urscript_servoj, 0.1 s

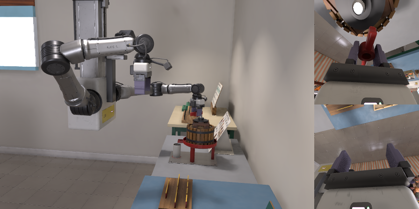R joints -1 126 19 102 129 -97 21, 380 -441 616, 0 0 -100, 0 -100 0, 94. L joints 87 56 -82 82 88 -95 72, 581 414 354, 0 -1 -100, 73 -69 1, 38. Torso joints 387. Base. Camera 604 -1496 749, -15 97 -18, 99 16 2
servoj([-0.0127, 2.1918, 0.3276, 1.7860, 2.2471, -1.6904, 0.3670]) # right
rq_move(0) # right
servoj([1.5167, 0.9769, -1.4234, 1.4252, 1.5378, -1.6623, 1.2575]) # left
rq_move(152) # left
set_torso([0.387])
set_base([0.000, 0.000, 0.0000])

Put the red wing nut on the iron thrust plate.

servoj([1.5489, 0.9546, -1.4364, 1.2251, 1.5248, -1.6712, 1.0738]) # left
rq_move(178) # left
set_base([0.000, 0.000, 0.0003])
